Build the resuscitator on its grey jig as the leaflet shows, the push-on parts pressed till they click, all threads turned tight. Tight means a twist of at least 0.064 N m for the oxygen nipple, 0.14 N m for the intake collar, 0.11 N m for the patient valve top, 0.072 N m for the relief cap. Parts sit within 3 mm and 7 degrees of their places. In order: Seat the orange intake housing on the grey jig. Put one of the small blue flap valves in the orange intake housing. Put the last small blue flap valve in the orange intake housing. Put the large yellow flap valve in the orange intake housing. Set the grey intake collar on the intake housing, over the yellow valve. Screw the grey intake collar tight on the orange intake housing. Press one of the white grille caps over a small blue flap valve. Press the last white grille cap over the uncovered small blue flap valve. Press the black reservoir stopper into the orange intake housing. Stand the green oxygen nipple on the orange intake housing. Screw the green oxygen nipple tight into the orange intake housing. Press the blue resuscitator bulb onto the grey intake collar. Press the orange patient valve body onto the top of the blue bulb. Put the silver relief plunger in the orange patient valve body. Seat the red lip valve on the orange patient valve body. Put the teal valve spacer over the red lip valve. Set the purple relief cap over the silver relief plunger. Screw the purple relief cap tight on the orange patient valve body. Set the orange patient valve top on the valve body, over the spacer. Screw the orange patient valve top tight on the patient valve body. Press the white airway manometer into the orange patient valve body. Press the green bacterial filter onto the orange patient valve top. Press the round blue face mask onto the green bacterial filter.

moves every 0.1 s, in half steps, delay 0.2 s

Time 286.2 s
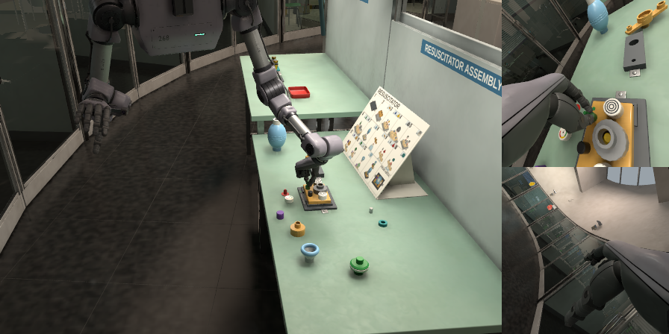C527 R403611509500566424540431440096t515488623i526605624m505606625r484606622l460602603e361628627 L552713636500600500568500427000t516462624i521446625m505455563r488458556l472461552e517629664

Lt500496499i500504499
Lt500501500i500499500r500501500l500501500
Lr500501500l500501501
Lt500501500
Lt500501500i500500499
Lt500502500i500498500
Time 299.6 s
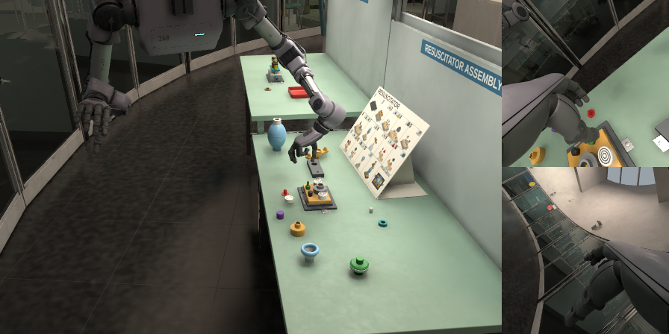C527 R403611509500566424540431440096t515488623i526605624m505606625r484606622l460602603e361628627 L548693650500600499600500495054t515488625i524419626m505419626r489460566l473463560e537605704

L494472525501536502500
L494472525500536500500
L494474525500536500500
L493474523500534500500
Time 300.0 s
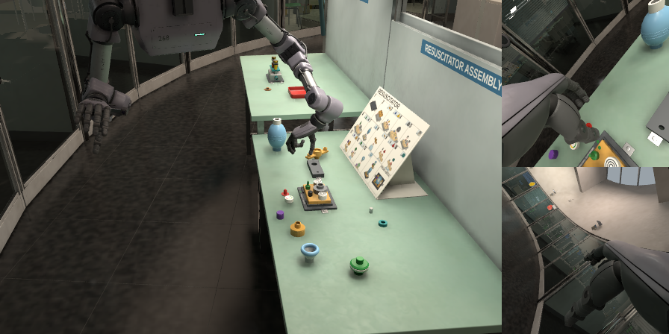C527 R403611509500566424540431440096t515488623i526605624m505606625r484606622l460602603e361628627 L547687656500600500595500468054t515488625i524419626m505419626r489460566l473463560e539601707

L495476522500532500500
L496480519500528500500
L496482517501524502500
L496486512501518502500
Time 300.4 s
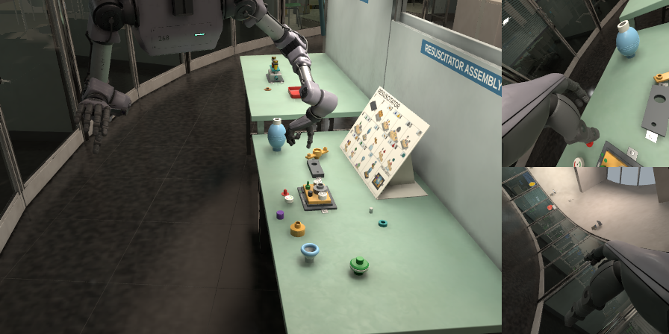C527 R403611509500566424540431440096t515488623i526605624m505606625r484606622l460602603e361628627 L546682661500600499583499445054t515488625i524419626m505419626r489460566l473463560e541596710

L498488508502512499500
L499494506500506500500
L499498503500502500500
L500500500
